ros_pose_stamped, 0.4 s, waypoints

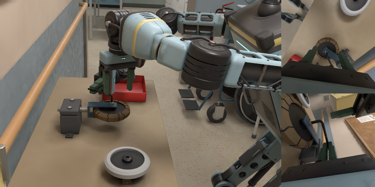R 666 9 129, 43 90 1, -1 0 100, 6. L 584 85 169, 1 0 -100, 90 45 1, 70. Base. Camera 588 983 580, -8 -90 -43, -100 6 6
right_pose: {position: {x: 0.6660, y: 0.0093, z: 0.1292}, orientation: {x: 0.154, y: 0.688, z: 0.691, w: 0.159}}
right_gripper: {position: 0.0057}
left_pose: {position: {x: 0.5836, y: 0.0846, z: 0.1693}, orientation: {x: 0.526, y: 0.850, z: 0.003, w: 0.001}}
left_gripper: {position: 0.0700}
base: {forward: 0.0000, left: 0.0000, turn_left: 0.000}

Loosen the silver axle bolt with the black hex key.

right_pose: {position: {x: 0.6683, y: 0.0149, z: 0.1283}, orientation: {x: 0.137, y: 0.695, z: 0.692, w: 0.140}}
right_gripper: {position: 0.0000}
left_pose: {position: {x: 0.5836, y: 0.0847, z: 0.1692}, orientation: {x: 0.526, y: 0.850, z: 0.003, w: 0.001}}
base: {forward: -0.0001, left: -0.0001, turn_left: 0.000}
